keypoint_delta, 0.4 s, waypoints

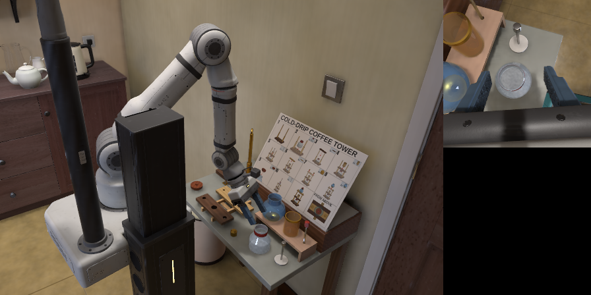R 140 777 919, 50 80 -32, -53 0 -85, 66. Base. Camera 929, 1 49 87, 100 -3 0

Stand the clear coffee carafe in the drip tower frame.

R516566504502500502503500501 B500500500
